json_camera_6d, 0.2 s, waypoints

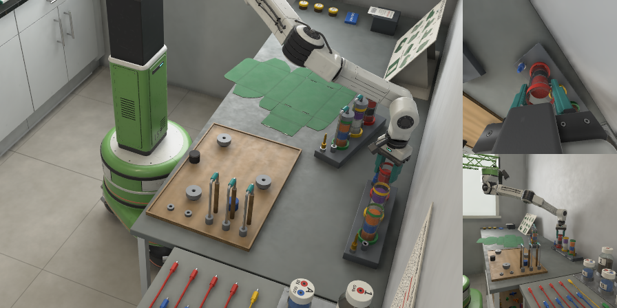R 474 59 1802, -6 75 65, 65 53 -55, 47. Base. Camera 2121, 6 -76 -65
{"arm": {"position": [0.474, 0.059, 1.802], "rotation": [0.759, -0.392, 0.520, 0.648, 0.526, -0.551], "gripper": 0.047}, "base": [0.000, 0.000, 0.000]}

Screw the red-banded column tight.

{"arm": {"position": [0.474, 0.059, 1.803], "rotation": [0.981, -0.072, 0.178, 0.182, 0.654, -0.734], "gripper": 0.042}, "base": [0.000, 0.000, 0.000]}
